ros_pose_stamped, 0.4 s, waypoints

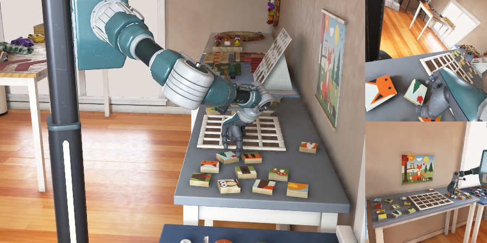R 404 -198 34, 0 1 -100, -15 99 1, 40, tips 15 9 124, 15 85 125, 6 44 74, -10 41 66, -21 39 59. Base. Camera -128 -1526 589, 26 92 -31, 96 -27 0
pose: {position: {x: 0.4042, y: -0.1977, z: 0.0343}, orientation: {x: 0.074, y: -0.997, z: -0.004, w: 0.002}}
gripper: {position: 0.0404}
thumb: {thumb_x: 0.0152, thumb_y: 0.0089, thumb_z: 0.1241}
index: {index_x: 0.0154, index_y: 0.0850, index_z: 0.1253}
middle: {middle_x: 0.0061, middle_y: 0.0436, middle_z: 0.0745}
ring: {ring_x: -0.0100, ring_y: 0.0406, ring_z: 0.0663}
little: {little_x: -0.0210, little_y: 0.0392, little_z: 0.0594}
base: {forward: 0.0000, left: 0.0000, turn_left: 0.000}

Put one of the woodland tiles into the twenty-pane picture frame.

pose: {position: {x: 0.4046, y: -0.1988, z: 0.0189}, orientation: {x: 0.074, y: -0.997, z: -0.004, w: 0.002}}
gripper: {position: 0.0295}
thumb: {thumb_x: 0.0152, thumb_y: 0.0144, thumb_z: 0.1240}
index: {index_x: 0.0154, index_y: 0.0779, index_z: 0.1253}
middle: {middle_x: 0.0069, middle_y: 0.0436, middle_z: 0.0741}
ring: {ring_x: -0.0102, ring_y: 0.0404, ring_z: 0.0658}
little: {little_x: -0.0215, little_y: 0.0391, little_z: 0.0589}
base: {forward: 0.0000, left: -0.0001, turn_left: 0.000}
